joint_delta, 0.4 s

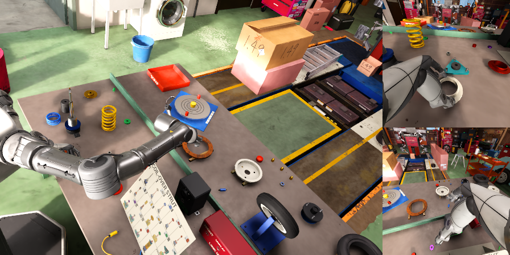R joints 43 123 -50 93 -75 43 -116, 527 -631 1238, 40 29 -87, 52 -85 -4, 104, tips 9 -10 133, 25 112 135, 7 113 135, -11 113 131. L joints 44 26 -101 122 -13 -69 132, 363 -132 831, -8 -60 -80, -99 11 2, 42, tips 12 -11 134, 18 -91 136, 7 -48 68, -11 -46 60. Torso joints 761. Base. Camera -357 -916 2171, 70 21 -68, 46 -86 21

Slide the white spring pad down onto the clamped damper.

R500500499501500499500500 L592565543577610530466485t503459490i503541489m500500500r500499500 B500500500
